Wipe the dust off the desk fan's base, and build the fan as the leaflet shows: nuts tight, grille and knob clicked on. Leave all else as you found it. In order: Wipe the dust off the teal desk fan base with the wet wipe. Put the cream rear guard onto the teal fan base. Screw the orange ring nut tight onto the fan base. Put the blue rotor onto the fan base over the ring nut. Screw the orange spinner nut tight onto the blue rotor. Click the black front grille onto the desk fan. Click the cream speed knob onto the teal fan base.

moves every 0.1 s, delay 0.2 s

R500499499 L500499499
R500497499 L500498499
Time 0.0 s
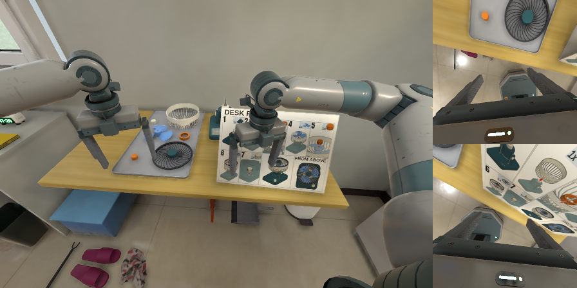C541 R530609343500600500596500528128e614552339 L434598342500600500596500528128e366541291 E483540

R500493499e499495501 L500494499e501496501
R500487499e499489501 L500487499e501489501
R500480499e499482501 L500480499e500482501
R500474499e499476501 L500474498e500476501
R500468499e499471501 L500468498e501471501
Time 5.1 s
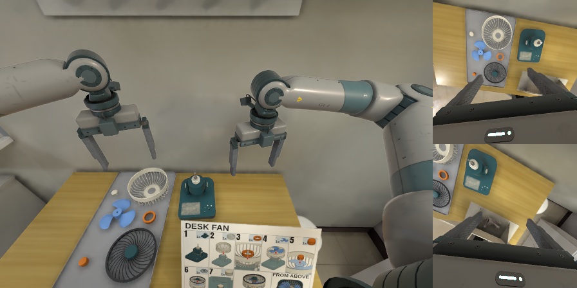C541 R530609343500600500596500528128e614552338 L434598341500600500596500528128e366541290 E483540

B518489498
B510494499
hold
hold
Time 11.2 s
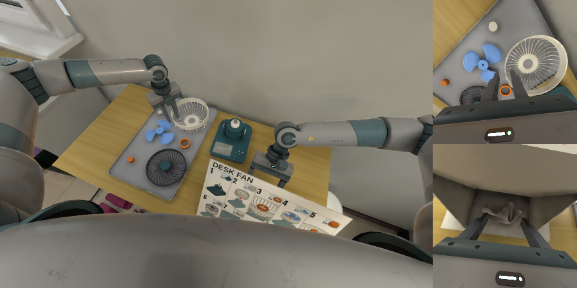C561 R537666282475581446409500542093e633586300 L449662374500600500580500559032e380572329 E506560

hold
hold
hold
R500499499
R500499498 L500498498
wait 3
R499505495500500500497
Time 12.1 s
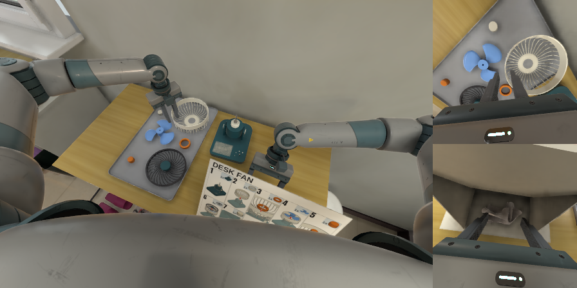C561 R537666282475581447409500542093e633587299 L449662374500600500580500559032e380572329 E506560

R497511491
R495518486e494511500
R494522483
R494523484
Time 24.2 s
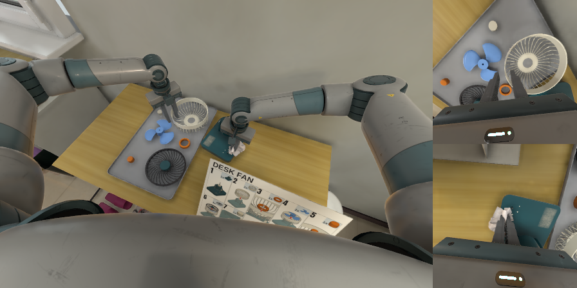C561 R521677342499600501413499550004e599581325 L449662374500600500580500559032e380571329 E506560

R499486499
R486481504
R472481509
R457486515
R448492518
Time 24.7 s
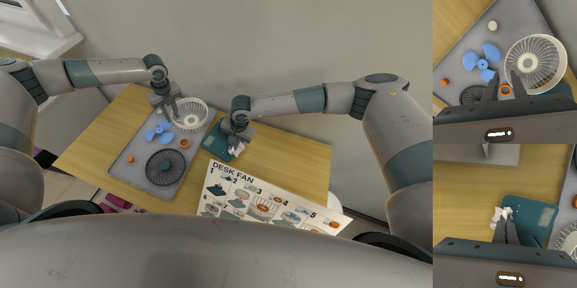C561 R520675342500600500413500550004e599580325 L449662374500600500581500559032e380571329 E506560

R442496520e440501515
R442499519
R450502517
R462506512
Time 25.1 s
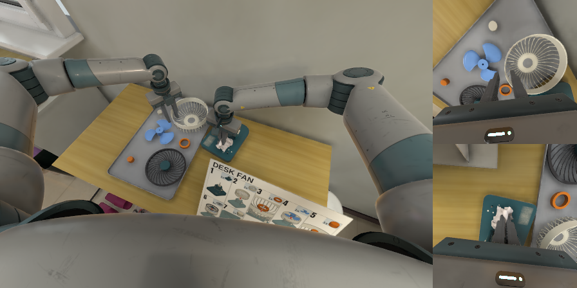C561 R505671347500600499413500550004e584579330 L449662374500600500580500559032e380571329 E506560

R477511508
R489514503
R499514498
R506512492
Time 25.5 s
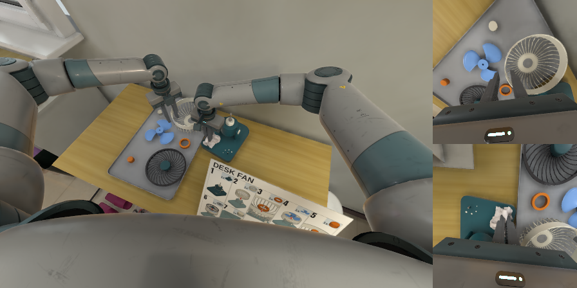C561 R491673352500600500413500550004e570581332 L449662374500600500580500559032e381571329 E506560

R513507487
R517504482
R518503481
R517504482
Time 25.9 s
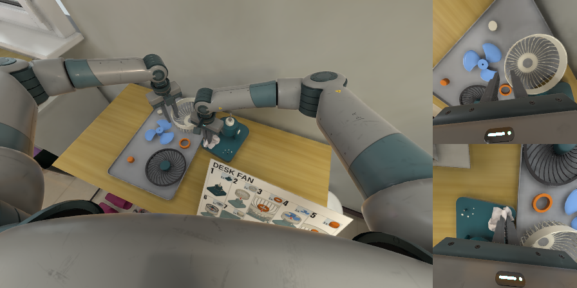C561 R491677351500600500413500550004e570584331 L449662374500600500581500559032e380571329 E506560

R516505484
R517506486
R519506486
R522506486
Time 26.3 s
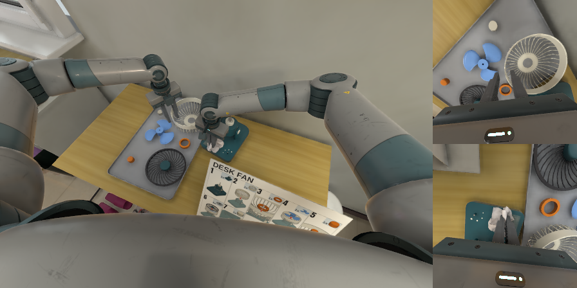C561 R496678346499600501413499550004e576584331 L449662374500600500580500559032e380571329 E506560

R524506485
R524506486
R523506486
R520506487
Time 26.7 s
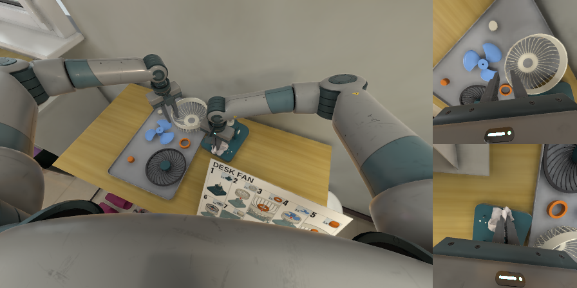C561 R501678343499600501413499550004e582584330 L449662374500600500580500559032e381571329 E506560

R515506490
R510506493
hold
hold
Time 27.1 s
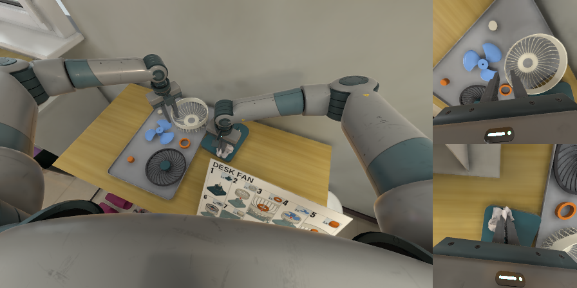C561 R507678339499600501413499550004e588584328 L449662374500600500580500559032e380571329 E506560

hold
hold
R503498498e499496502
R503488498e500491503
R501472499e501480506
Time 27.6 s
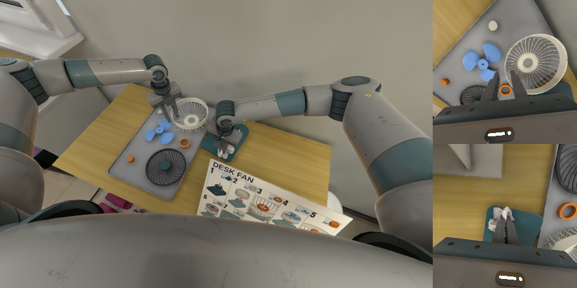C561 R508678339499600501413499550004e589584328 L449662374500600500580500559032e380571329 E506560

R500456499
R500447497499500500500
R503445493498500501500 L501498498
R511450483494499503500 L503493494500499500500
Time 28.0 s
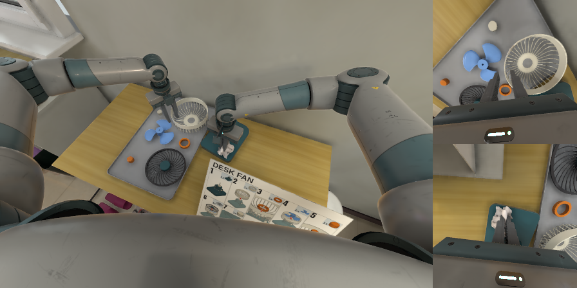C561 R508669338500600500413499550004e589579329 L449662374500600500580500559032e380571328 E506560

R522459471490499505500 L507489487500499500494
R532473458486498507500 L517486475500497500500
R539485449483497508500 L528488464500496500481e506497505
R543494443481497509500 L541495460500495500500
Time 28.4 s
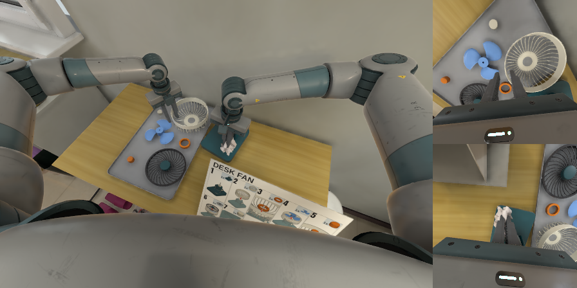C561 R512653333496600494413500549004e596570329 L450660372500600500580500560025e380571328 E506560

R544497441480497510500e559509465 L551504461500495500489
R545498441480497510500 L556516470499495500500
R544499441481497510500 L557527480499495500500
R540504441481497509500 L548539489499495500500
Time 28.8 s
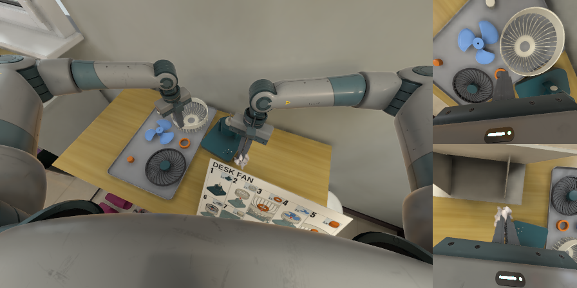C561 R525651315487596474411500546004e614572320 L463659360500600501577499564000e383571331 E506560

R533511441483497508500 L536546496500495500500
R522521445486498507500 L520545498e526528503
R511529450489499505500 L510539498e517521500
R500537456493499503500 L507526494
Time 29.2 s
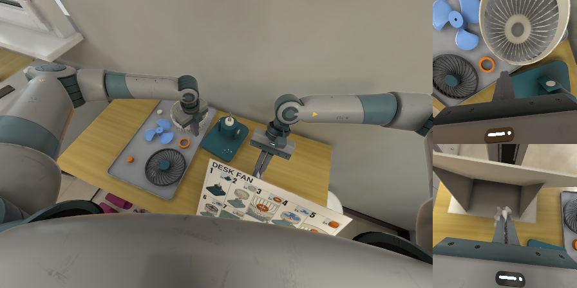C561 R537653297478587455410500543004e630576306 L477671357499600499573501568000e396580336 E506560

R492542462496499502500 L509515489
R488543467498500501500 L511506486
R487541470498500501500 L512502483
R489535474 L517502479
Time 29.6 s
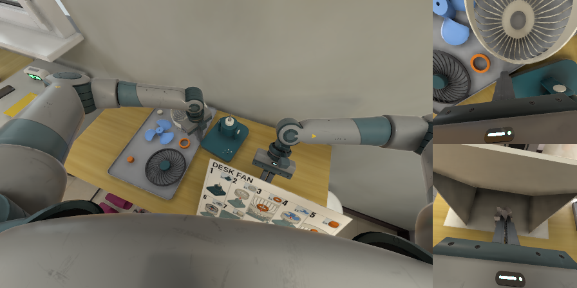C561 R537665283476582448409500542004e633585299 L480680355499600500572500569000e401586336 E506560

R491529479e490520498 L520502477
R494523483 L522501477
R495518487 L522501477
R498512491 L522500479
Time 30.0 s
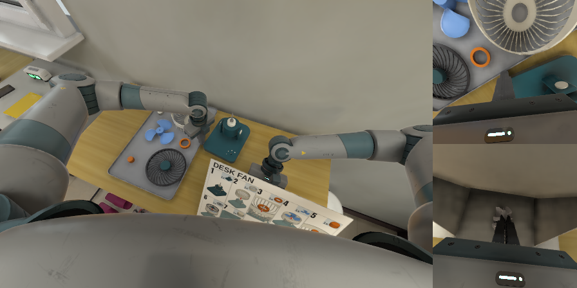C561 R534677275475581446409500542004e631595297 L483680351499600501572500570000e404588336 E506560

L520499481
L517499486
hold
hold
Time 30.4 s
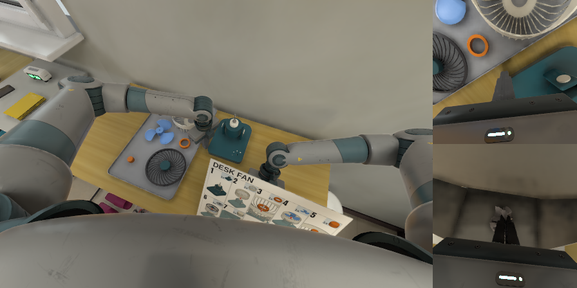C561 R533680272475581446409500542004e629598297 L488680345498600501572501569000e407590337 E506560

hold
hold
hold
hold
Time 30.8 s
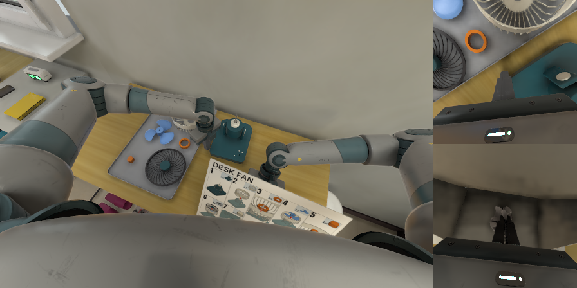C561 R533681273475581447409500542004e629598297 L489680344499600500572501569000e408590337 E506560

R500500499500500500540 L502491498
R500500499500500500540 L499482499500499499500
R500499499500500500540 L491469502500496499500e487481503
R500498500500500500527 L481459506500492499515
R501492504 L467458514500486500500
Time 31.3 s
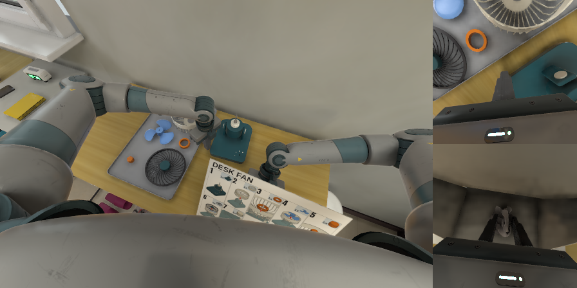C561 R533681272475581446409500542044e628598297 L489677344500600500572500570000e408590337 E506560

R504484509 L457462521500481500516
R507472517 L450469529500478500500
R511462523 L448475534500477500500e460479486
R513455528 L452482539500478500500e468481488
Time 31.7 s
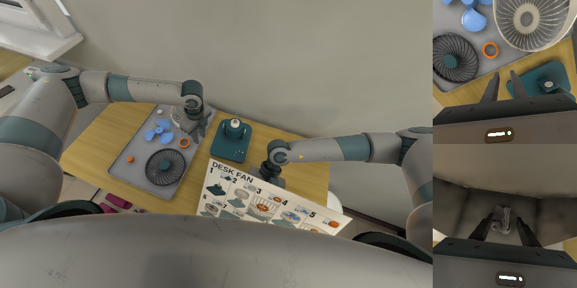C561 R533678275475581447409500543066e629597297 L479665349500600500560500580031e398582337 E506560

R515452530 L458489539500480500500
R515451530 L469498532500484500500
R514453530 L479504523500488500500
R512460525 L489506512
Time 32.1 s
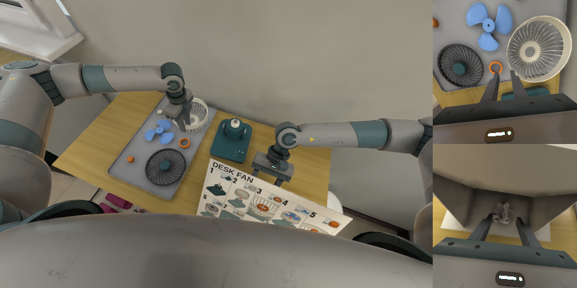C561 R538664284475581447410500543066e633587299 L464660362500600500539500592031e387576332 E506560

R509470518
R505481510
L500499500
R501496501
